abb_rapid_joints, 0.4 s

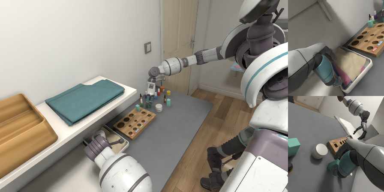R joints 56 61 -49 104 97 -58 -74, 615 -272 60, 20 6 -98, -5 100 5, 36, tips 22 30 153, 30 86 155, 6 86 154. L joints 52 44 -32 97 67 -53 -19, 764 226 94, 15 -14 -98, -71 67 -20, 74, tips 21 -10 153, 30 -105 155, 5 -105 154. Torso joints 484. Base. Camera 356 604 755, 27 -78 -57, -96 -27 -9
T_ROB_R: MoveAbsJ [55.9,61.3,-48.8,103.7,97.5,-58.0,-73.7], vmax, fine, tool0;
T_ROB_R: g_MoveTo 36.1;
T_ROB_R: Set_thumb [21.8,29.6,153.4];
T_ROB_R: Set_index [29.5,85.9,154.8];
T_ROB_R: Set_middle [5.7,86.2,154.4];
T_ROB_L: MoveAbsJ [52.5,44.2,-32.5,96.6,66.7,-52.9,-19.1], vmax, fine, tool0;
T_ROB_L: g_MoveTo 74.3;
T_ROB_L: Set_thumb [20.9,-10.4,152.8];
T_ROB_L: Set_index [29.9,-105.1,154.7];
T_ROB_L: Set_middle [5.4,-105.2,154.1];
Set_torso [483.6];
Set_base [0.0,0.0,0.0];

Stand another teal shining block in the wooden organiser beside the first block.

T_ROB_R: MoveAbsJ [55.9,61.2,-48.8,103.5,97.4,-58.0,-73.8], vmax, fine, tool0;
T_ROB_R: g_MoveTo 26.6;
T_ROB_R: Set_thumb [21.8,34.6,153.4];
T_ROB_R: Set_index [29.5,79.9,154.8];
T_ROB_R: Set_middle [5.7,81.2,154.4];
T_ROB_L: g_MoveTo 74.7;
T_ROB_L: Set_thumb [20.9,-10.2,152.8];
T_ROB_L: Set_index [29.9,-105.3,154.7];
T_ROB_L: Set_middle [5.5,-105.5,154.1];
